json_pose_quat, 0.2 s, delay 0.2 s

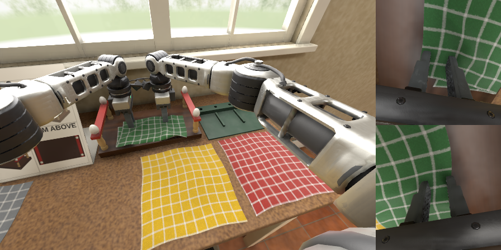R 583 -81 40, -2 1 -100, 99 -13 -2, 24. L 590 49 40, -3 0 -100, -99 10 3, 23. Base. Head -18 42. Camera 118 -26 408, 71 -23 -67, -31 -95 0
{"right": {"position": [0.583, -0.081, 0.040], "rotation": [0.010, -0.752, -0.659, 0.006], "gripper": 0.024}, "left": {"position": [0.590, 0.049, 0.040], "rotation": [0.010, 0.672, -0.741, -0.011], "gripper": 0.023}, "base": [0.000, 0.000, 0.000], "head": [-0.315, 0.734]}

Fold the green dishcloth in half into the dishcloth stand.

{"right": {"position": [0.580, -0.081, 0.036], "rotation": [0.013, -0.752, -0.659, 0.011], "gripper": 0.014}, "left": {"position": [0.586, 0.049, 0.036], "rotation": [0.011, 0.672, -0.741, -0.009], "gripper": 0.015}}
